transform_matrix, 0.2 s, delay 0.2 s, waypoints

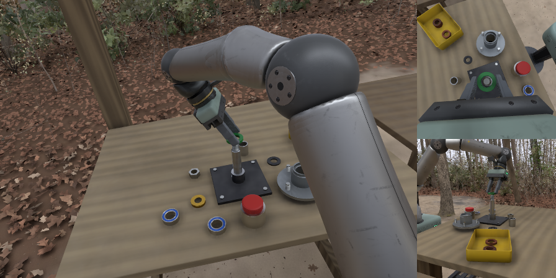R 569 97 164, -11 -49 -87, -97 24 0, 43. Base. Camera -8 187 539, 84 -3 -54, -12 -98 -13
matrix: -0.207 -0.972 -0.114 0.569 -0.842 0.237 -0.485 0.097 0.498 -0.005 -0.867 0.164; gripper: 0.043
base: 0.000 0.000 0.000

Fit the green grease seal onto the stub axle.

matrix: -0.208 -0.971 -0.115 0.569 -0.842 0.237 -0.485 0.097 0.499 -0.004 -0.867 0.124; gripper: 0.026
